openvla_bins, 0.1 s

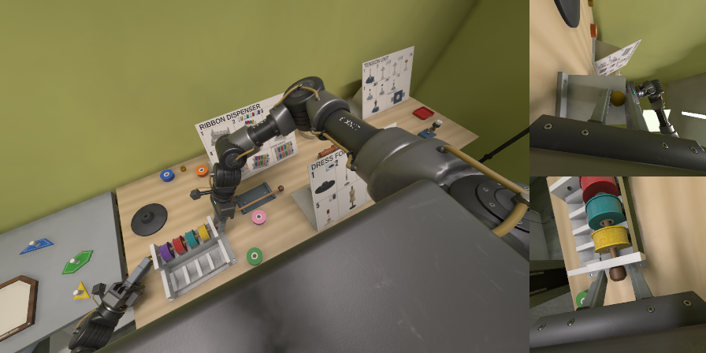R -163 168 663, -23 83 50, -48 -55 69, 38. L -371 272 598, 48 -78 40, 10 -40 -91, 25. Base. Camera 737, 0 -56 -83

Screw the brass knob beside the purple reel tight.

128 128 128 128 128 128 27 128 128 128 128 128 128 93 128 128 128
